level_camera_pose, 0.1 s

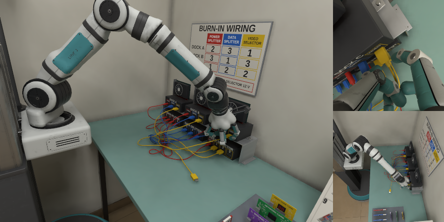R 275 381 723, 38 87 30, -72 49 -49, 39, tips 0 28 100, 21 -7 147, 16 22 108, -16 22 108, -20 -6 147. Base. Camera 1305, 2 36 93, 100 -6 0
R569595431538587530428549451039t500500500i500500500m500500500r500500500l500500500 B500500500

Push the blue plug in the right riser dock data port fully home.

R568592430538587530428549451038t500499500i500499500
